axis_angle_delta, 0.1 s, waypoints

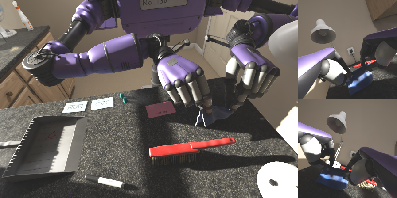R 743 24 1010, 55 36 -75, 81 -1 59, 0, tips 28 71 215, 29 99 218, 12 79 110, -18 75 98, -39 73 89. L 744 128 1010, 51 -38 -77, -83 1 -55, 0, tips 27 -70 215, 29 -98 218, 11 -79 109, -17 -75 98, -38 -73 89. Camera 1068 -201 1423, -71 5 -70, 14 99 -7

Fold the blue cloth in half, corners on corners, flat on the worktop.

right position: -0.1 -0.1 0.0; thumb: 0.0 0.8 -0.3; index: 0.2 -1.2 -0.4; middle: 0.0 0.0 0.0; ring: 0.0 0.0 0.0; little: 0.1 -0.1 0.0
left position: 0.0 -0.1 0.0; rotation: -0.23 0.97 0.01 0.7; thumb: 0.0 -0.9 -0.3; index: 0.1 1.0 -0.4; middle: 0.0 0.0 0.0; ring: 0.0 0.1 0.1; little: 0.1 0.0 0.0
